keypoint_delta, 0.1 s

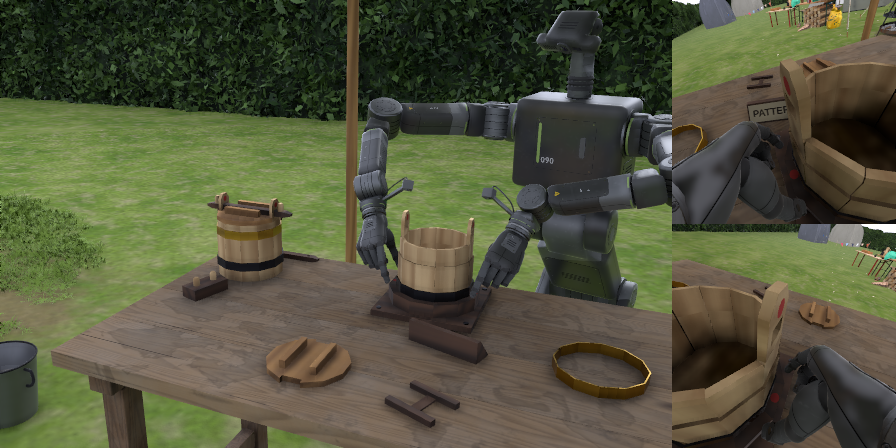R 136 568 1407, 40 90 -15, -40 3 -92, 52, tips 15 1 124, 15 93 126, 6 43 74, -10 41 65, -21 40 59. L 323 567 1323, -37 91 20, 40 -3 91, 52, tips 15 -1 124, 15 -93 125, 6 -43 74, -10 -41 66, -21 -39 60. Base. Camera 638, 0 31 95, 100 0 0

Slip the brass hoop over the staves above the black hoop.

R487470505502501504499501495t500499500i500501500m500500500r500500500l500500500 L512470494502500504499500496t500501500i500499500m500500499r500500500l500500500 B500500500
